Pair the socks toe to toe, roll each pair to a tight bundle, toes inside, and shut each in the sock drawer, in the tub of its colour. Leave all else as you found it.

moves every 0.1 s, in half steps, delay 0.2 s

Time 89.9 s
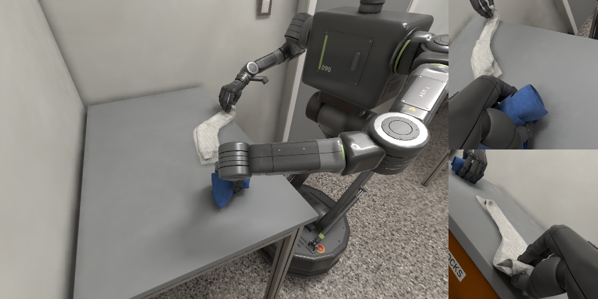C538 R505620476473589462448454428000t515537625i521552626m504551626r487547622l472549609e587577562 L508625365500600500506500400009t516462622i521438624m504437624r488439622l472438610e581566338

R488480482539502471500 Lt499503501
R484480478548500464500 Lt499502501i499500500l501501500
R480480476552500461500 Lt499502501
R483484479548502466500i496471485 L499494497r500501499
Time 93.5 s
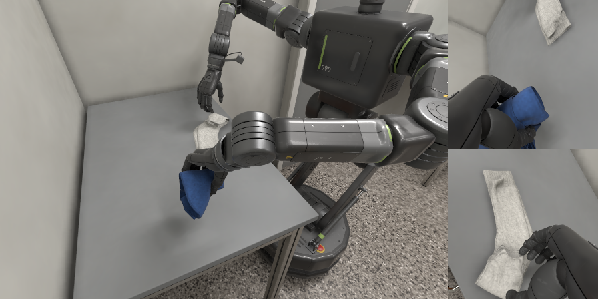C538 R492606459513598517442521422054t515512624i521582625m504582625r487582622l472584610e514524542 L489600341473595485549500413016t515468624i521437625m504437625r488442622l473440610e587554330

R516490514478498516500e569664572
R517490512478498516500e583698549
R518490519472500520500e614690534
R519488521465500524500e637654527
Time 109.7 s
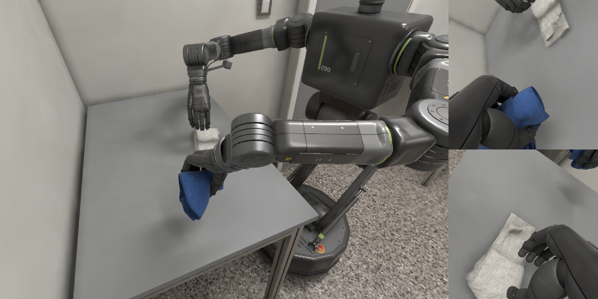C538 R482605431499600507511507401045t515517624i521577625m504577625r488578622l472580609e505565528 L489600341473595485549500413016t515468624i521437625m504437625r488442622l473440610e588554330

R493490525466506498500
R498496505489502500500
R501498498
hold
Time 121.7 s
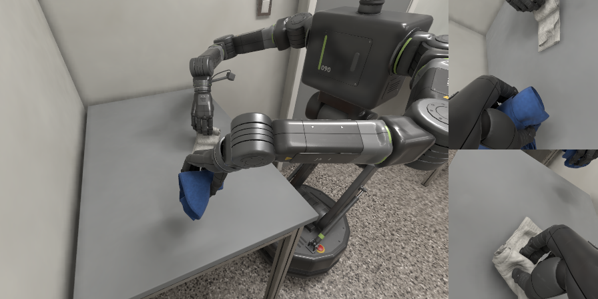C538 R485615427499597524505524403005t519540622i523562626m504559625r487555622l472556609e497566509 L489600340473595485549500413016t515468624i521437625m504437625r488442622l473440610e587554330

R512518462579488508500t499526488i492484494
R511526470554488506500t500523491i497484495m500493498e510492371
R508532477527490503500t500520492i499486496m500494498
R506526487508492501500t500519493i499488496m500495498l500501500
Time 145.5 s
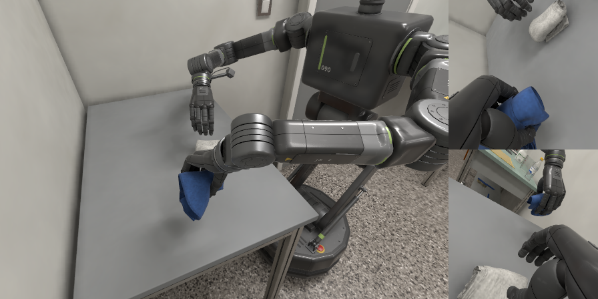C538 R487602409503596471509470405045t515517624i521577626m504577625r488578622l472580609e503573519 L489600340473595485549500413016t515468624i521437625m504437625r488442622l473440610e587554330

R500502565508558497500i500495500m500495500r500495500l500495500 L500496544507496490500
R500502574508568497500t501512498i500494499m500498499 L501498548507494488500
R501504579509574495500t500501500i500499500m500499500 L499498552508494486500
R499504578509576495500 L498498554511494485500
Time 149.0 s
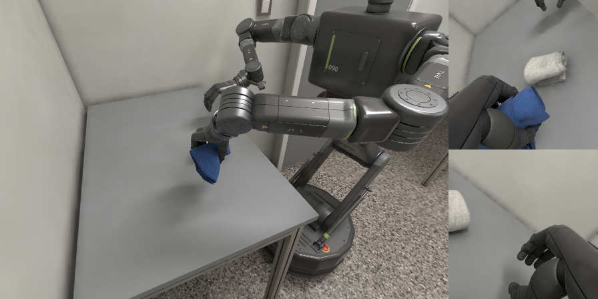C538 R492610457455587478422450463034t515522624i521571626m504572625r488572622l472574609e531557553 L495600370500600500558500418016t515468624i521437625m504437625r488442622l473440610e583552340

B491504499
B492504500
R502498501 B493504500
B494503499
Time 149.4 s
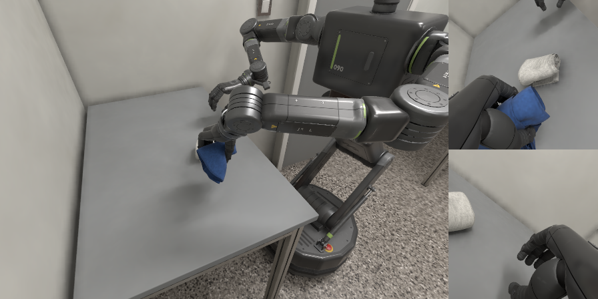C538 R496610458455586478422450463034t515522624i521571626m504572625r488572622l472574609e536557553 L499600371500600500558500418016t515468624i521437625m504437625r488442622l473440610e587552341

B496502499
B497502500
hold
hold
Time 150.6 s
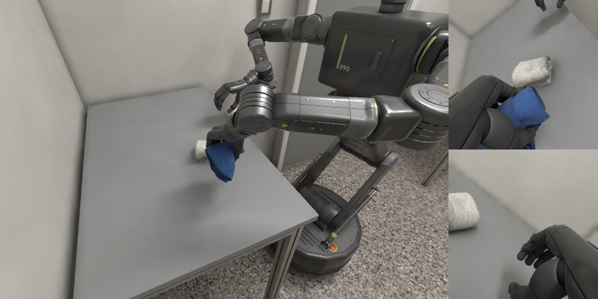C538 R502610459455586478422450463034t515522624i521571626m504572625r488572622l472574609e542557554 L505600371500600500557500418016t515468624i521437625m504437625r488442622l473440610e593552341

B491504499
B491505500
B491505500
B491505499
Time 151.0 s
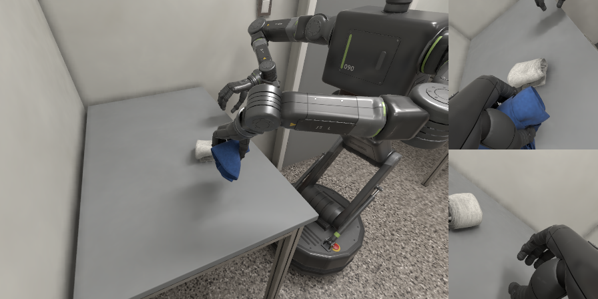C538 R506610459455587478422450463034t515522624i521571626m504572625r488572622l472574609e546557555 L509600372500600500557500418016t515468624i521437625m504437625r488442622l473440610e597552342

B491505499
B491505499
B492504500
B493504500
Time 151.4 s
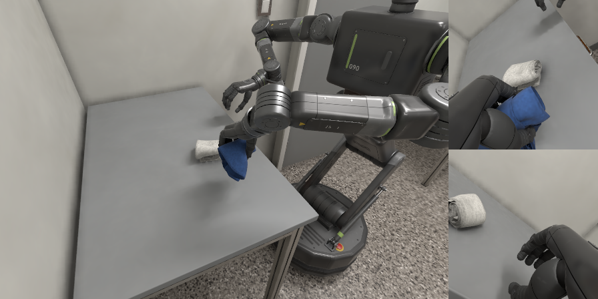C538 R510610460455586479422450463034t515522624i521571626m504572625r488572622l472574609e551557555 L513600373500600500557500418016t515468624i521437625m504437625r488442622l473440610e601552342

B494504500
B495503499
B496502499
B497501500
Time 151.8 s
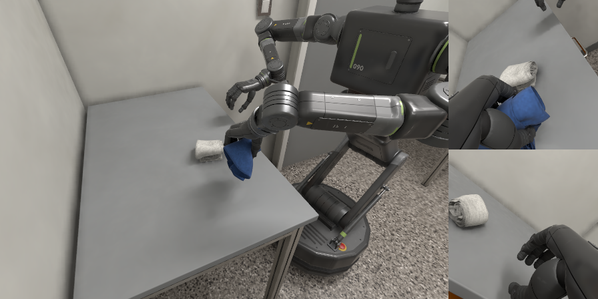C538 R513610460454586479422450464034t515522624i521571626m504572625r488572622l472574609e554557555 L516600373500600500557500418016t515468624i521437625m504437625r488442622l473440610e604552343

B498501500
hold
B499501500
B498501500
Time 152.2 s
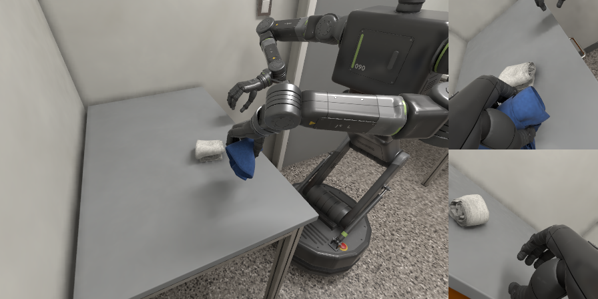C538 R514610461455586479422450464034t515522624i521571626m504572625r488572622l472574609e555557556 L517600373500600500557500418016t515468624i521437625m504437625r488442622l473440610e605552343

B496502500
B495502500
B494503500
B493504499
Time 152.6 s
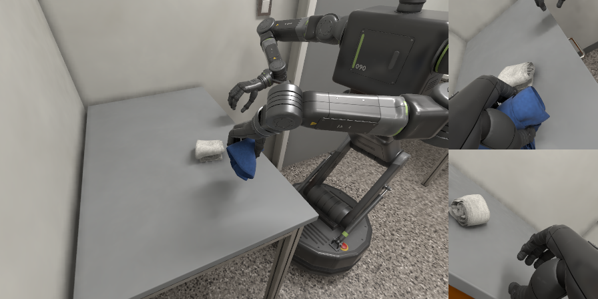C538 R516610461455586479422450464034t515522624i521571626m504572625r488572622l472574609e556557556 L519600373500600500557500418016t515468624i521437625m504437625r488442622l473440610e606552343

B493504499
B492504499
B491505500
B491505499
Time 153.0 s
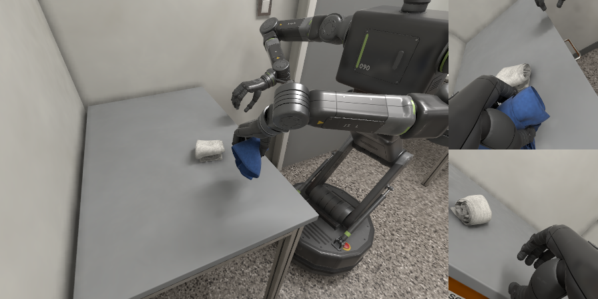C538 R520610461454586479421450464034t515522624i521571626m504572625r488572622l472574609e560557556 L522600374500600500557500418016t515468624i521437625m504437625r488442622l473440610e610552343

B491505499
B491505499
B491505500
B491505500
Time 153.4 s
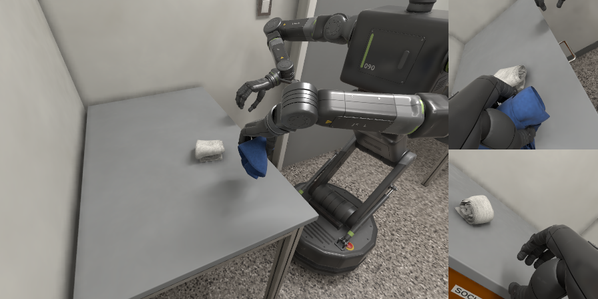C538 R524610462454586479421450464034t515522624i521571626m504572625r488572622l472574609e565557557 L526600374500600500557500418016t515468624i521437625m504437625r488442622l473440610e614552344

B492504500
B493504499
B494503499
B494503499
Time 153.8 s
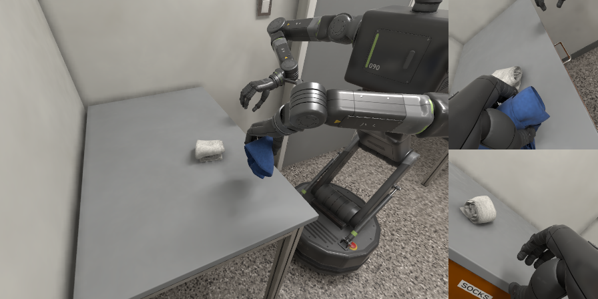C538 R528610462454586479421450464034t515522624i521571626m504572625r488572622l472574609e569557557 L530600375500600500557500418016t515468624i521437625m504437625r488442622l473440610e618552344

B495502500
B497502500
hold
B499501500
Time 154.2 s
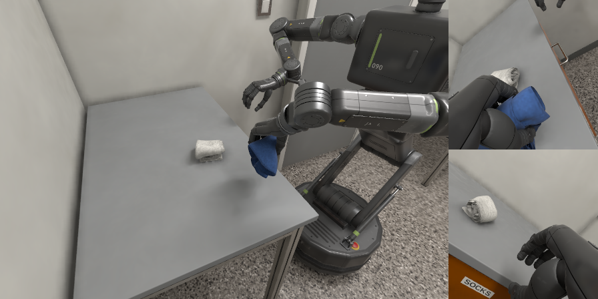C538 R530610463454586479421450464034t515522624i521571626m504572625r488572622l472574609e571557557 L533600375500600500556500417016t515468624i521437625m504437625r488442622l473440610e620552344

B498501500
B496502500
B495503500
B493504499
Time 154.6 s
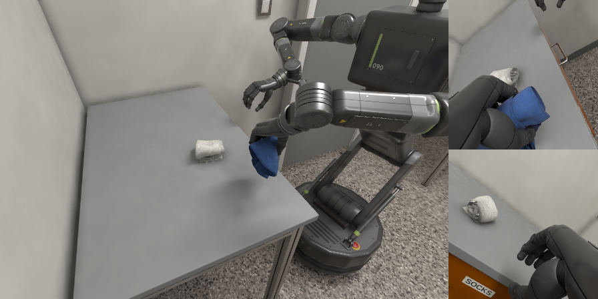C538 R531610463455587479421450464034t515522624i521571626m504572625r488572622l472574609e572557557 L533600375500600500556500417016t515468624i521437625m504437625r488442622l473440610e621552344

B492504499
B491504499
B492504500
B494504500
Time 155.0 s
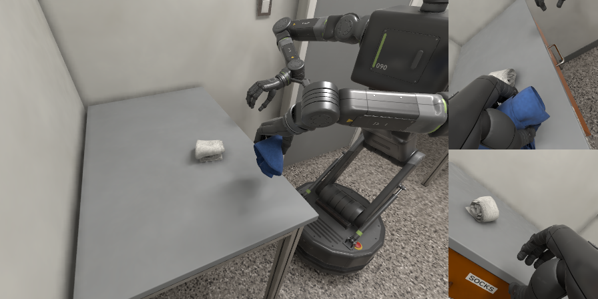C538 R535610463454586479421450464034t515522624i521571626m504572625r488572622l472574609e576557558 L537600376500600500556500417016t515468624i521437625m504437625r488442622l473440610e624552345

B496503500
B497501500
hold
hold
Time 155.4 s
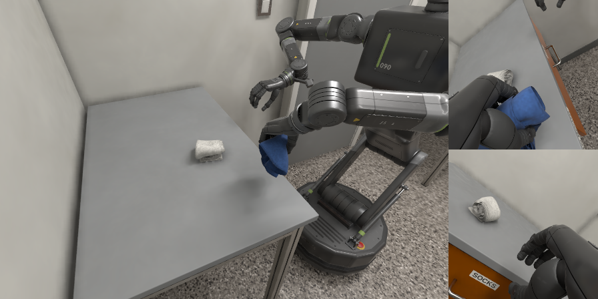C538 R538610463454586479421450464034t515522624i521571626m504572625r488572622l472574609e579557558 L540600376500600500556500417016t515468624i521437625m504437625r488442622l473440610e627552345

hold
hold
hold
hold
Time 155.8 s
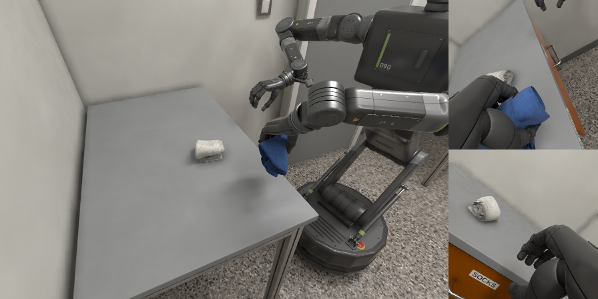C538 R537610464454587479421450464034t515522624i521571626m504572625r488572622l472574609e579557558 L539600376500600500556500417016t515468624i521437625m504437625r488442622l473440610e627552345

hold
hold
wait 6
R500528496497500507500
R497560492493500517500
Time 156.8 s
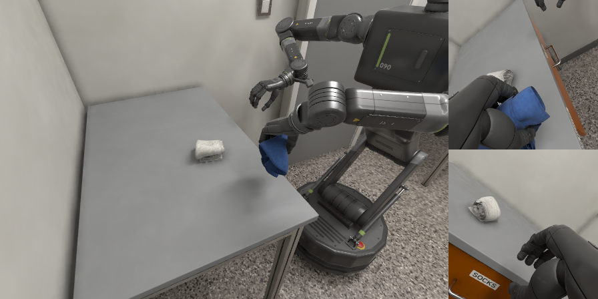C538 R537610463454586479421450464034t515522624i521571626m504572625r488572622l472574609e579557558 L539600376500600500556500417016t515468624i521437625m504437625r488442622l473440610e627552345

R496588490491500522500
R494598489490500524500
R495604487487500525500
R495604487487500525500e530598465
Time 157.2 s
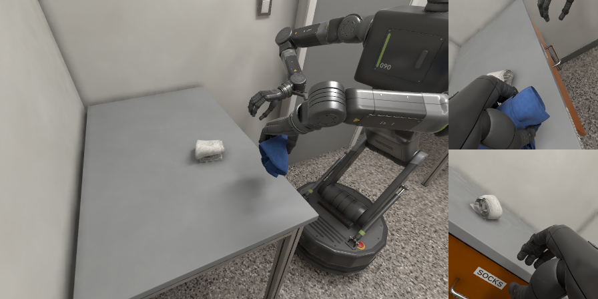C538 R535625462444579475429438467034t515522624i521571626m504572625r488572622l472574609e581572555 L539600376500600500556500417016t515468624i521437625m504437625r488442622l473440610e627552345

R495598487490500524500e528588459
R489588485491500522500e523578455
R483568484
R476550486498500506500
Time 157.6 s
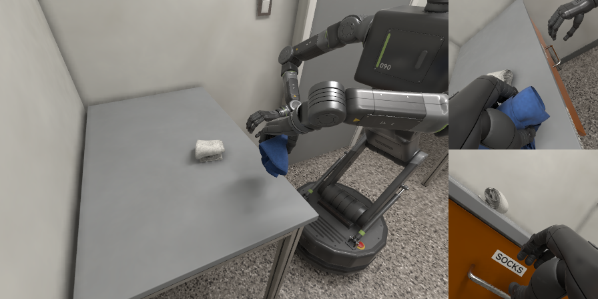C538 R533645459432566469440425473034t515522624i521571626m504572625r488572622l472574609e587590547 L539600376500600500556500417016t515468624i521437625m504437625r488442622l473440610e627552345

R469536485
R469534485
R470530488
R476526490t500502500i500497500m500497500r500497500l501497500
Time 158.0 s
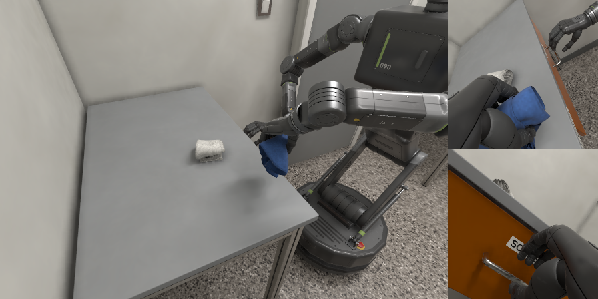C538 R527654456430564468442423474034t515522624i521571626m504572625r488572622l472574609e588597541 L539600376500600500556500417016t515468624i521437625m504437625r488442622l473440610e627552345

R488514493t500505500i500495500m500495500r500495500l501495500
R497504497i500494500m500495500r500495500l500495500
Rt500505500i500494500m500495500r500495500l500495500
Rt500504500i500494500m500495500r500495500l500495500
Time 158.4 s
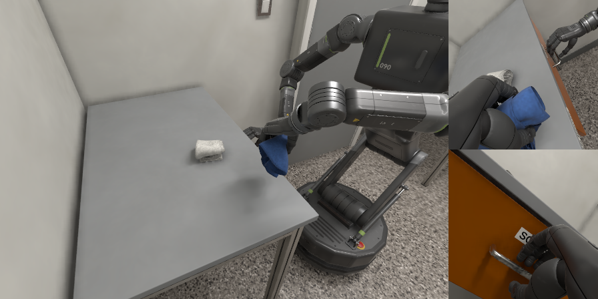C538 R524658454430564468441423474026t515526624i521567626m504567625r488568622l473570609e587600538 L539600376500600500556500417016t515468624i521437625m504437625r488442622l473440610e627552345

Rt500504500i500494500m500495500r500495500l500495500
Rt500504500i500494500m500495500r500495500l500495500
Rt500504500i500494500m500495500r500495500l500495500
Rt500504500i500494500m500495500r500495500l500495500
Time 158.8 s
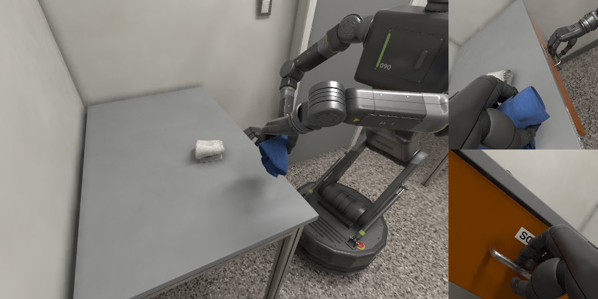C538 R524658454430564468441423474014t515531624i521560626m504561625r488562622l472564609e587600538 L539600376500600500556500417016t515468624i521437625m504437625r488442622l473440610e627552345

Rt500505500i500494500m500495500r500495500l500495500
Rt500505500m500495500r500494500l500495500
Rt500505500i500499499m500495500r500494500l500495500
Rt501508498i500492498m500498499r500498499l500493500
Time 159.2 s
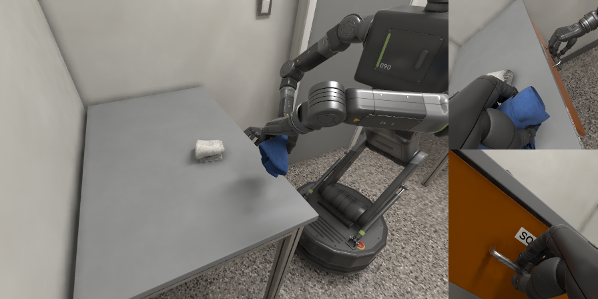C538 R524658454430564468441423474004t515536625i521555627m504556626r487556622l472558609e587600538 L539600376500600500556500417016t515468624i521437625m504437625r488442622l473440610e627552345

Rt503525489i499483493m501494496r501495498l500494500
Rt505539478i498475488m501490494r501492496
Rt506542473i496473485m501488493l501497499
R508496501t506542474i496473486l502496498
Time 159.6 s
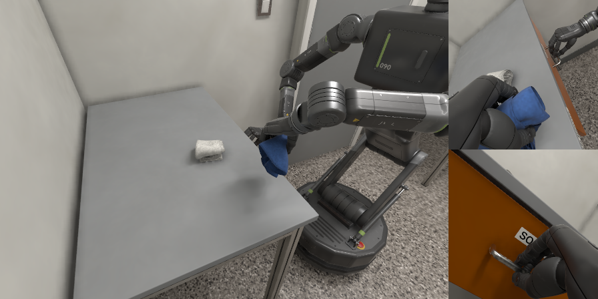C538 R523658454430564469442423473000t516538624i522552626m504553625r487555622l472552610e587600538 L539600376500600500556500417016t515468624i521437625m504437625r488442622l473440610e627552345

R521496507
R537496515m500490495
R557496524
R574494530
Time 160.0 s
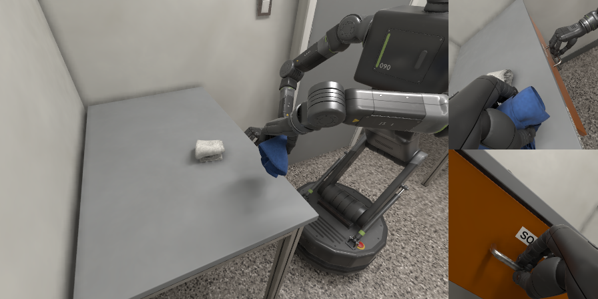C538 R525658455430564469442423473000t515539624i521552626m505552624r487555622l472552610e588600539 L539600376500600500556500417016t515468624i521437625m504437625r488442622l473440610e627552345

R586496538
R595496541e525486534
R603496545e527484535
R608496547e529486534
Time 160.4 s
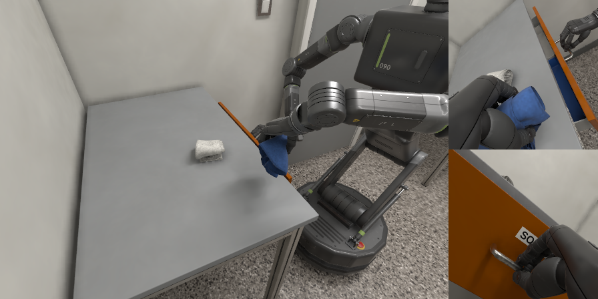C538 R539658461430564469442423473000t515539624i521552626m504552625r487555622l472552610e592597545 L539600376500600500556500417016t515468624i521437625m504437625r488442622l473440610e627552345

R611496550e535486532
R609496549
R606496548
R600496546
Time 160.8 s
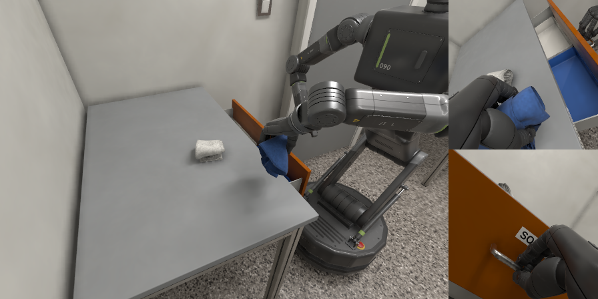C538 R559658470430564468442423472000t516539624i521552626m504552625r487554622l472552610e598595550 L539600376500600500556500417016t515468624i521437625m504437625r488442622l473440610e627552345

R593496543
R582496538
R567496532t505541475i497472485r502492496
R552496526
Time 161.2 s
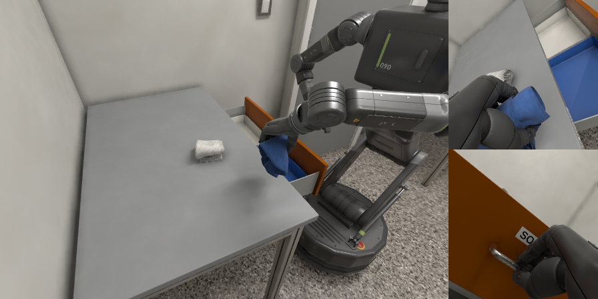C538 R575658477430564468442423472000t516539624i521552626m504552625r487554622l472552610e605594554 L539600376500600500556500417016t515468624i521437625m504437625r488442622l473440610e627552345

R533496516
R518496509
hold
hold
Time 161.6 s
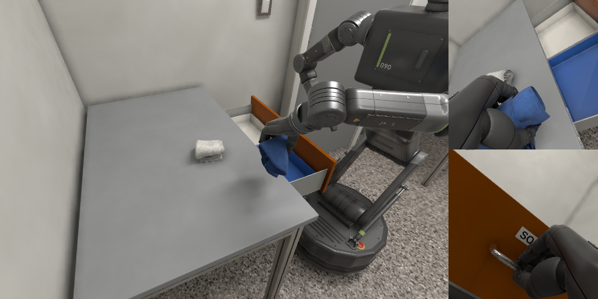C538 R581658480430564469442423473000t516539624i521552626m504552625r488554622l472552610e607594555 L539600376500600500556500417016t515468624i521437625m504437625r488442622l473440610e627552345

hold
hold
hold
hold
hold
hold
hold
Rm501491495r500493497l503495498
hold
hold
hold
hold
hold
hold
Rr502492496l503496498
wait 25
Rt504540475m500492496l504496498
hold
hold
Rt504540476l502497499
R508494506
hold
hold
hold
hold
hold
hold
hold
Rl501497499
R502498501500500500500
hold
hold
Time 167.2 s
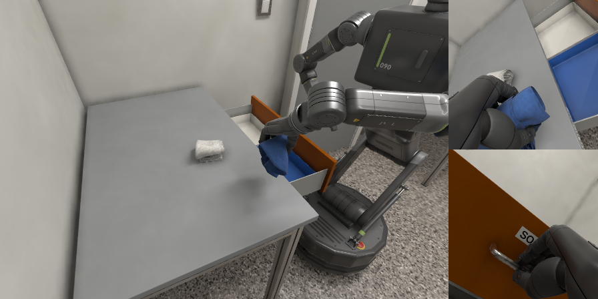C538 R581658480430564469442423473000t516540623i521552626m504552625r488554622l473552609e607594555 L539600376500600500556500417016t515468624i521437625m504437625r488442622l473440610e627552345

hold
R502498501500500500500
Rr501493497l500497499
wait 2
Rt503531484i498479490m500496498r500495498 L508504527500502500500
Rt501511496i499493497m500499499r500498499l500499500 L515510558500506500500
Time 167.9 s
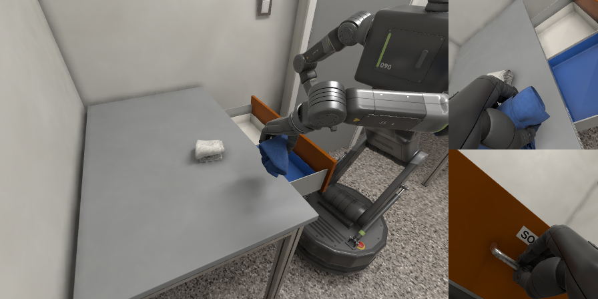C538 R581659480430564469442423471000t515540623i521552626m504550624r488554621l473552609e607594555 L539600376500600500556500417016t515468624i521437625m504437625r488442622l473440610e627552345

R507494503t500499500i500501500m500501500r500501500l500501500 L522516589500508500500
R512492507496502498500t500499500i500501500m500501500r500502500 L525518603500508500500
R512492507t500499500i500501500m500501500r500502500l500502500 L527522613500510500500e489508515
Rt500499499i500501499m500501499r500501499l500503500 L530522612500510500500e485506520
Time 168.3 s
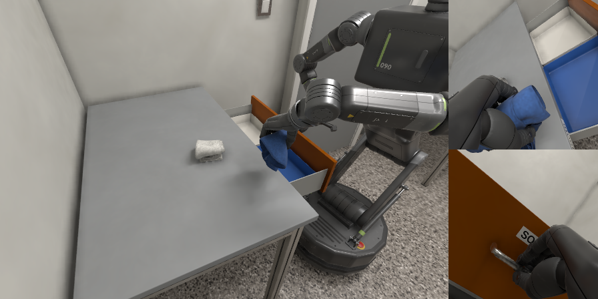C538 R581658480430564469442423472000t516538624i521554626m504552625r488555622l473553609e607594555 L542602389500600500553500415016t515468624i521437625m504437625r488442622l473440610e626554346

R509494504t500495500i500505499m501504499r501504499l500506500 L534528607502510501500e485510520
R509490504t500489500i500515499m501511498r500510500l498512500 L538540598502508501500
R512464503500496500500t500483500i500519498m501514498r500516499l500513500 L541556580500506500500
R510430502501490498500t500487500m500516499r499512500l500514500 L543570563500506500500
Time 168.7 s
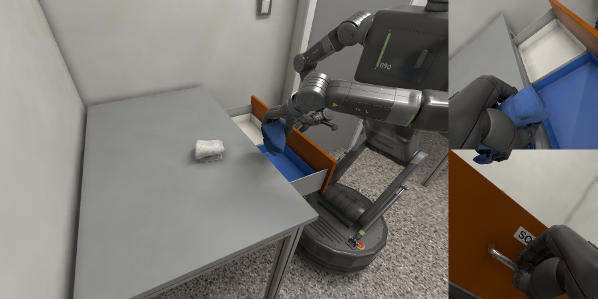C538 R582658481430564469442423473010t515534624i521559626m504559626r488560621l473558609e607593556 L548608411500600500547500412016t515468624i521437625m504437625r488442622l473440610e623556350

R502400501502482494500t500494501i500505500m500509501l500511500 L535588542
R492384499506474492500i500499501m500503501 L524602525
R477390493508472490500t500501500m500499501l500503500 L511612509e506558522
R459402483512474492500t500498499i500501500m500502500r500503500l500503500 L504616502e506560528
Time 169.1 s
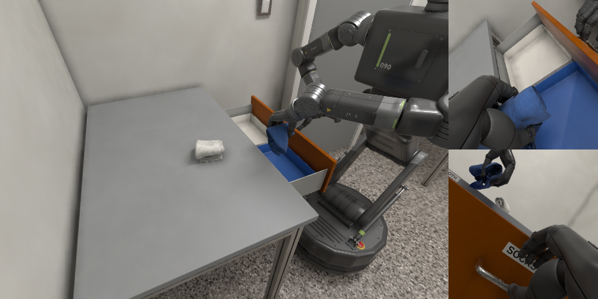C538 R584643481434566464442425467040t515520624i521575625m504575625r488574621l472574609e599579562 L555623422500600500544500410016t515468624i521437625m504437625r488442622l473440610e624566353

R430428471515476495500t500492500i500508500m500508500r500508500l501506500 L499616497e506562533
R408446462518478499500t500486500i500513500m500513500r500513500l500513500 L501612498e506564537
R395456457520480499500t500483500i500517500m500516500r500516500l500516498 L499602502e506558544
R393458456522480500500t500482500i500517500m500517500r500517500l500515496 L498588506e503550546
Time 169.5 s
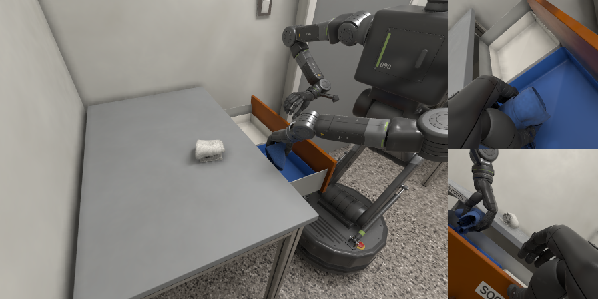C538 R574627477445573460446432451048t515516624i521578625m504579625r487579621l473580609e586556563 L556647423501600500545500410016t515468624i521437625m504437625r488442622l473440610e625578359

R393460456522480500500t500482499i500517499m500517500r500514500l500514494 L495572511
R391460455522480500500t500486499i500513499m500514500r500512500l499511495 L492558514
R391460455522482500500 L491544516e502538548
R396462457519482501500r500506500 L495534513t500501500e503530540
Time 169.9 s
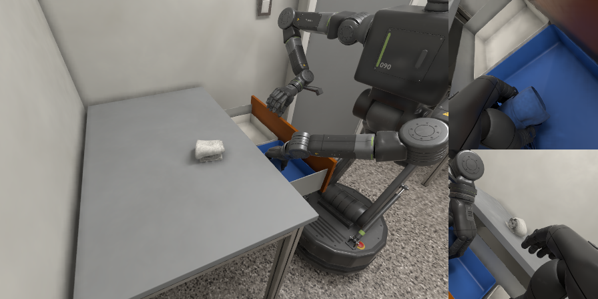C538 R553619469451579464453441434093t515493624i521601625m504600626r487599622l473600604e581543561 L555664425501600500545500410016t515468624i521437625m504437625r488442622l473440610e625587368

R418470462515484500500 L500520506t500503500i500498500m500498500r500497500l499496500
R441478465513486501500 Lt500507500i500494500m500494500r500490500l499490500
R455486467511488500500 L501498498t500509500i500491500m500491500r500491499l501490500
R458488465511488500500 Lt500508500r500490499l501491500
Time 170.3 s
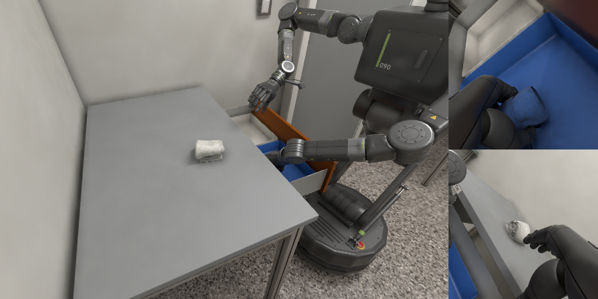C538 R535613461456584469462451422096t515488623i521606624m504606625r487607622l472604603e580545561 L554670427500600500545500410019t515470624i521436625m504436625r488440622l472438610e626591374

R461488464510488497500 Lt500503500i500498500m500498500r500495500
R464488461510488497500 Lt500505500i500496500m500496500r500492500l500492499
R467490458512486498500 Lr500495500
R470492457512486498500 L501496498t500503500
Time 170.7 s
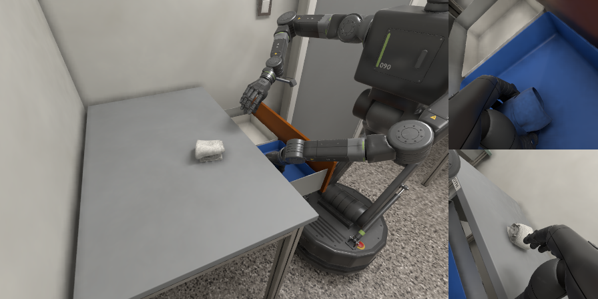C538 R527611455459586471468457416096t515488623i521606624m504606625r487607622l472604603e578554558 L554670427500600500545500410034t515478624i521429625m504429625r487429621l473428610e626591373

R468492457512484498500e460512462 Ll500499500
R460492449514482497500 Lt500503500i500497500m500497500r500497500l500497500
R450490438519478497500
R444488425522474494500
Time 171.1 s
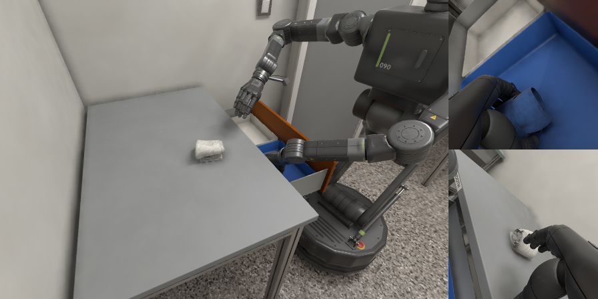C538 R520610447463589474476464410096t515488623i521606624m504606625r487607622l472604603e570558550 L554670427500600500545500410041t515481624i521425625m504425625r487424621l473422609e626591373

R437486416524468495500 Lt500504500i499496500m500496500r500496500l500497500
R431484409526466494500 L502496501t500502500i499497500m500498500r500498500l500498500
R429484406526464494500 Lt500505500i500495500m500495500r500495500l500497500
R430484406526466494500 Lt500502500i500499500m500498500r500498500
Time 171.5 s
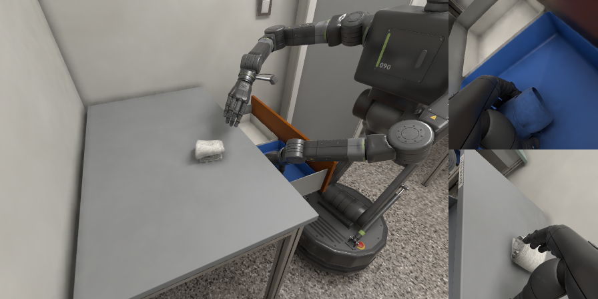C538 R508609432471594482493479402096t515488623i521606624m504606625r487607622l472604603e556562529 L554670427500600500545500410049t515485624i521421625m504421625r487420621l473418609e626591373

R436486413524468495500 L503494499t500506500i500494500m500494500r500494500l500496501
R446488426521474496500 L503492499t500502500i500499500m500499500r500499500l500498500
R466492456513484499500 L503490499t500507500i500494500m500494500r500494500l500497500
L502486501t500502500i500499500m500499500r500499500
